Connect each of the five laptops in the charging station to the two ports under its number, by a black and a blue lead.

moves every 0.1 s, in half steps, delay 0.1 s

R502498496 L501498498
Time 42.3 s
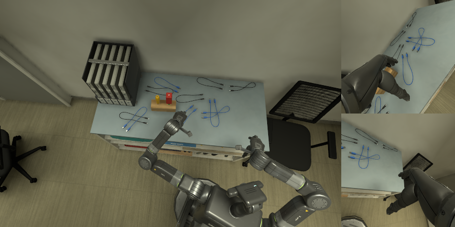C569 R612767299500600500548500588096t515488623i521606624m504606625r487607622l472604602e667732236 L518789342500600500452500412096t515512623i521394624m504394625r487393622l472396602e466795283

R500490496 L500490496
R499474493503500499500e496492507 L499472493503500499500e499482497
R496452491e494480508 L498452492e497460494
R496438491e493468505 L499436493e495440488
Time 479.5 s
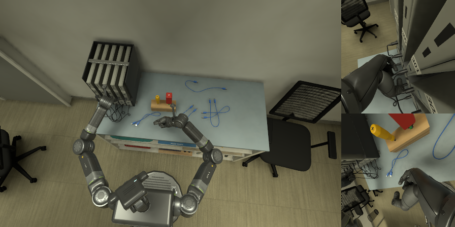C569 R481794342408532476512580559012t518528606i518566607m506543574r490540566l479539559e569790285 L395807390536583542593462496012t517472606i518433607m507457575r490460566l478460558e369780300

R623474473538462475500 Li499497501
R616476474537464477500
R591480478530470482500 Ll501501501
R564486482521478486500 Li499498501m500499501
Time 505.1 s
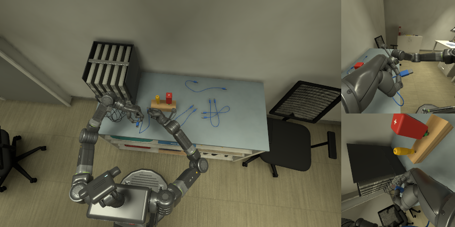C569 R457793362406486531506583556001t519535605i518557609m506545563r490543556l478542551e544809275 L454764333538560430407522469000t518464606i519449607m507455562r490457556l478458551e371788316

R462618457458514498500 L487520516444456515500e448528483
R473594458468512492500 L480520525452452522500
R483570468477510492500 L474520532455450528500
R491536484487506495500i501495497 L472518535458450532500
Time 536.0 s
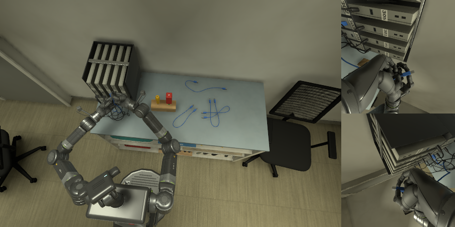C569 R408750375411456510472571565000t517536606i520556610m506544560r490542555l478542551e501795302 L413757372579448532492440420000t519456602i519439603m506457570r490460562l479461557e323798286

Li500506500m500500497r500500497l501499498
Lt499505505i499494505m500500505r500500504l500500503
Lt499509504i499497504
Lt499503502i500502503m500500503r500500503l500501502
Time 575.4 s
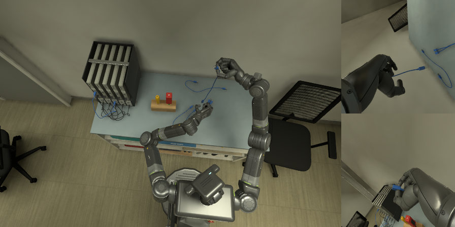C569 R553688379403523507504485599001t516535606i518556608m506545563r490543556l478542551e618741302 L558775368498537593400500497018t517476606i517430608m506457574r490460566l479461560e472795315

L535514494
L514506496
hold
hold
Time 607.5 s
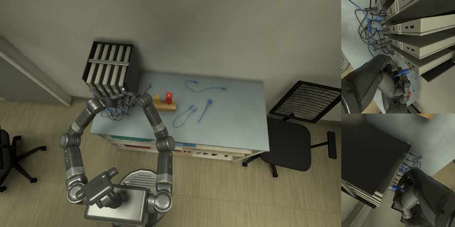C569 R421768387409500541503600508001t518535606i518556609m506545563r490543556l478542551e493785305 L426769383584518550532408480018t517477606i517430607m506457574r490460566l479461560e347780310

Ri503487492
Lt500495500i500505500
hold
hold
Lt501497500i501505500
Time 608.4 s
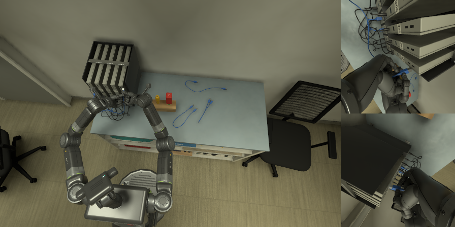C569 R421768387409500541503600508001t518535606i518556609m506545563r490543556l478542551e493785305 L426769383584518550532408479009t517472606i518439608m507457574r490460566l479461560e347780310

Lt501496500i500505500
Lt501496500i501505500
Lt501495500i501505500
Lt501495500i501505500
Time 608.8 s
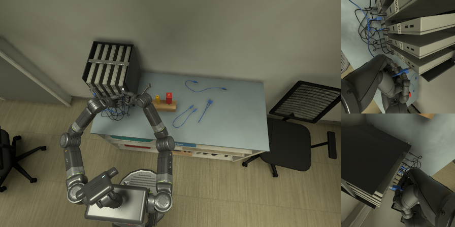C569 R420768387409500541503600508001t518535606i518556609m506545563r490543556l478542551e493785305 L426770383584519550533408480003t517468607i519445608m507457574r490460566l479461560e347780310

Rt501510495i502490494 Lt501495500i499500500
Rt500506497i501493496 Li499499500
Lt500500499i500502499
Lt501496497i502507497m500500498r500500498l500499498
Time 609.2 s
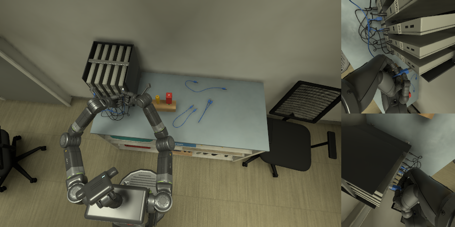C569 R420768387409500541504600508001t517534606i518556609m506545563r490543556l478542551e493784305 L426770384584519550533408480000t517464607i519446608m507457574r490460566l479461560e347780310

Lt501491494i502512493m500500497r500500497l501500497
Lt501489494i502512493m500500497
Rt501507497 Lt501489494m500500497r500500497l501499497
Rt501508496i502491495 L502496496i501511493m500500497r500500497l501500497
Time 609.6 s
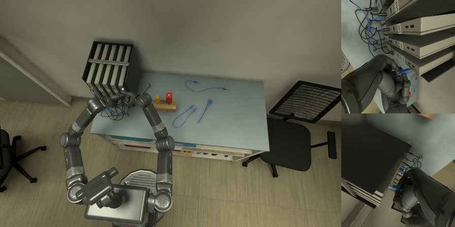C569 R420768387409500541504600508001t517534606i518556609m506545563r490543556l478542551e492784305 L426770384584519550533408480000t518463606i520449607m507457570r490460563l479461557e347780310

Rt501507497i501493496 Lt501493497i501508496m500500497
Lt501496498i501505497m500500497r500500497l500500498
Lm500500497l500500498
Li501506497m500500497r500500497l500500498
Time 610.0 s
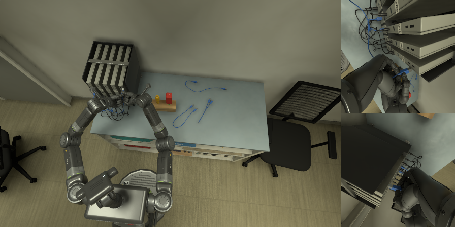C569 R420768387409500541504600508001t517534606i518556609m506545563r490543556l478542551e493784305 L426770383584519550533408480000t518464606i520448608m507456567r491460560l479461554e347780310

Lm500500497l500499498
Lt500494498r499499498
L501494498m500499498
Ll500499499
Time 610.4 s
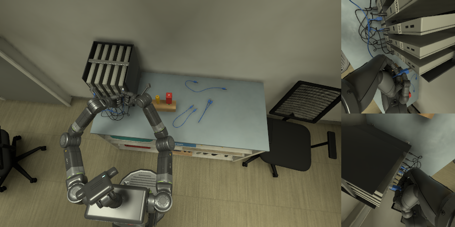C569 R420768387409500542504600508001t517534606i518556609m506545563r490543556l478542551e493784305 L426770383584519550533408480000t518464606i519448608m507456564r490460558l479460552e347780310

Li501507496m500499499r500499499
Rt501508496i502492495
Rt501509496i502491495
Rt501508497i502493496 Lr500499499
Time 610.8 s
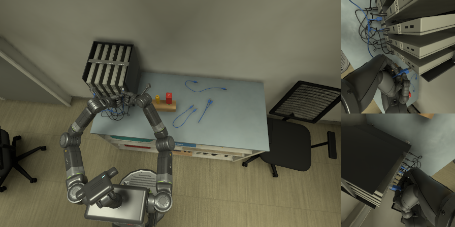C569 R420768387409500542504600508001t518534606i519556608m506545563r490543556l478542551e493784305 L426769383584519550533408480000t517464606i519448608m507455563r490459557l478459551e347780310

Rt500503499i500498499
Rt500499500i500501500e508496502
Ri499502500
Rt500498500i499503500
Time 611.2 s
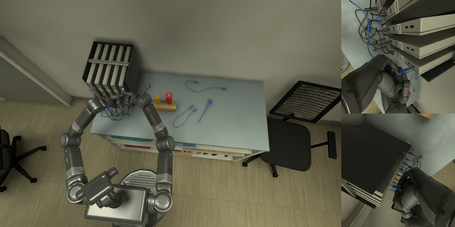C569 R420768387409500542504600508003t517533607i519557609m506545563r490543556l478542551e494784306 L426770384584519550533408480000t517464606i519448608m507455563r490458556l478459551e347780310

Rt500497500i499503500 L502496496r500499499l500499500
Rt500494500i499507500m500500502r500499501l500499501 Li501506497
Rt500492499i499508499m500499506r500499502
Rm500500506r500498506l500499504
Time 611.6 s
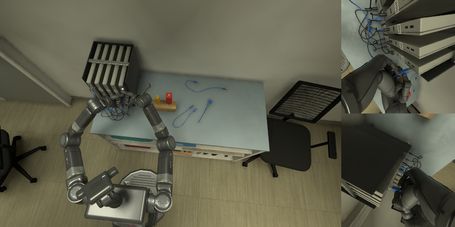C569 R420768387409500542504600508014t517526606i518565608m506544566r490542557l478541552e494784306 L426769384584519550533408480000t518464606i519448608m507455563r490457556l478458551e347780310

Rt500499500m500500506r500499504
R502496496t500503500m500501505r500499507l501499506
Rm500500504
R502496496m500500505r500499504l501499504e507494499 Lt501494497i502507496
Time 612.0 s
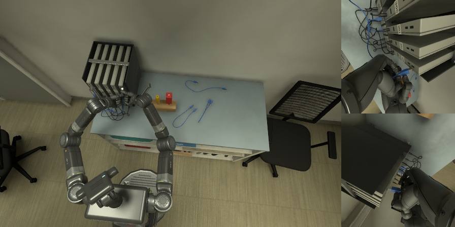C569 R421768387409500542504600508014t517527606i517567608m506544571r490541565l478539558e494784306 L426769384584519551533408480000t518464606i519448608m507455563r490457556l478458551e347780310

R507496495t500501500i500499500m500500505r500500502e512494499 Lt501492496i502509495
R514496491m500500505 L501498498t501491495i502510494
R529498484m500499504 L495498502t500495497i499506496
R544504476502500496500m500499501 L480502503i501506497
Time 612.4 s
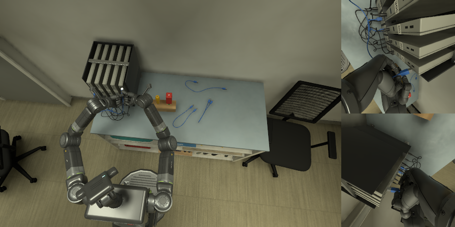C569 R423768386409500542504600508012t517528606i517566608m506544576r490540566l479539559e497785305 L426769384584519550533408480000t518464606i519449608m507455563r490457556l478458551e347780310

R555528466510498485500m500500498 L463516489497504501500
R548554457521496468500m500500498 L451536469492510502500
R533580456529494454500m500500498 L446554448487514502500e438526463
R518590458533494447500 L446564435485518503500
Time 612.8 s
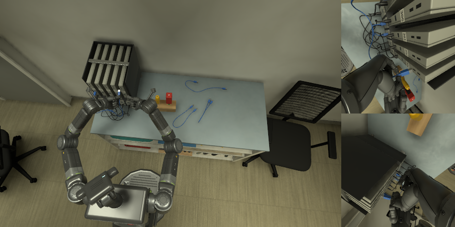C569 R432778379409511541521596520012t517528606i517566608m506544575r490541566l479539559e507792302 L417776379587522545533407482000t518464606i519449608m507455563r490457556l478458551e339783305

R511596458534492445500 L446570435485518503500
R509592462535492448500 L453568448485518503500t501493497i502507496
R508576468528494456500 L468558488487514502500t501492496i502508495
R506554476521496468500 L488540527493510501500t500494498i500506497
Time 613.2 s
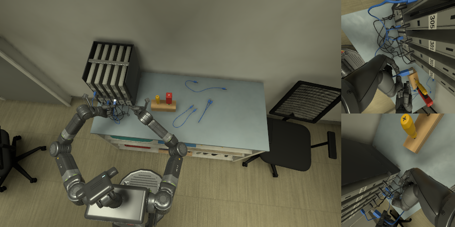C569 R433797371416534542551575542012t517528606i517566608m506543574r490541566l479539559e514800297 L408790370591527532532406488000t518464606i521449608m507455563r490457556l478458551e329789297

R506530485512498482500 L500522550
L506512548
L504502539
L504498527
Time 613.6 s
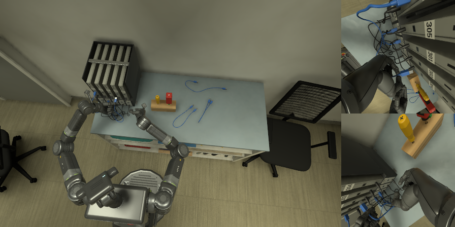C569 R434801370417537543555571545012t517528606i517566608m506543574r490541566l479539559e515801296 L408793379591527531532406488000t518464606i520449608m507455563r490457556l478458551e334789301

R499496497 L503496515
hold
hold
hold
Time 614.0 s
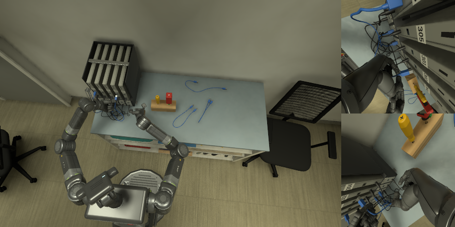C569 R434800370417537542555571545012t517528606i517566608m506543574r490541566l479539559e515801296 L408793381591527531532406488000t518464606i520449608m507455563r490457556l478458551e336789302

L503498499496496500500
L504500500491492500500
L505500503489490499500
L505500503490490497500
L505500503490490497500
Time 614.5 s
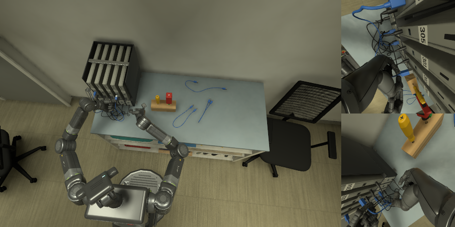C569 R434800370417537542555571545012t517528606i517566608m506543574r490541566l479539559e515801296 L409793382590528534532405496000t518464606i520449608m507455563r490457556l478458551e337788303

L505500503490490497500
hold
L503498499
hold
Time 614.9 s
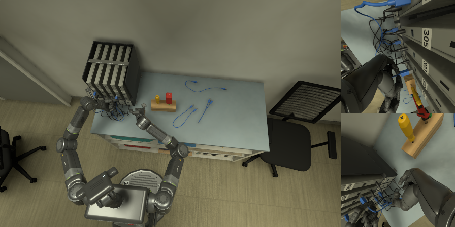C569 R434800370417537542555571545012t517528606i517566608m506543574r490541566l479539559e515801296 L409794383588529537530405501000t518464606i520449608m507455563r490457556l478458551e338788304

hold
L503496499498498490500
L505496503496498482500
L504496505496498482500
L504498505497500489500
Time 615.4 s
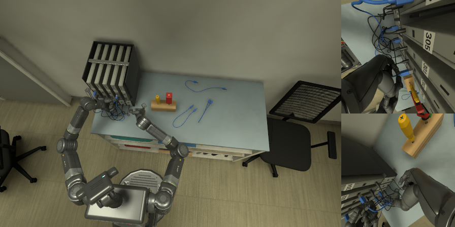C569 R434800370417537542555571545012t517528606i517566608m506543574r490541566l479539559e515801296 L410793384590521537521402504000t518464606i520449608m507455563r490457556l478458551e338790303

L504496505
L504496505
L503496504
L503498504
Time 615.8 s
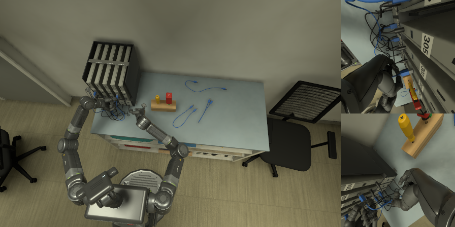C569 R434800370417537542555571545012t517528606i517566608m506543574r490541566l479539559e515801296 L410793385591520537520402504000t518464606i520449608m507455563r490457556l478458551e339790304

L501496503
L499496502
L498494504
L497494505t501493496i501507495
